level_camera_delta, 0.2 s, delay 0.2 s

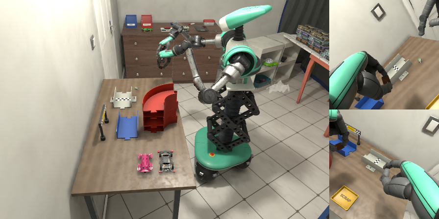R 12 650 1533, 2 94 -35, -96 -8 -27, 0, tips 33 78 95, 29 109 121, 5 41 64, -10 37 59, -22 37 55. L -9 640 1350, -27 96 6, 93 28 -24, 9, tips 17 -30 124, 15 -63 125, 7 -45 62, -11 -43 55, -22 -41 51. Base. Camera 1763, 1 59 80, 100 -2 0

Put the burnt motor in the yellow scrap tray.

R501500498500500500500t500500500i500500500m500500500r500500500l500500500 L501500498500500500491t501484495i502515495m500500500r500500500l501501501 B507429482
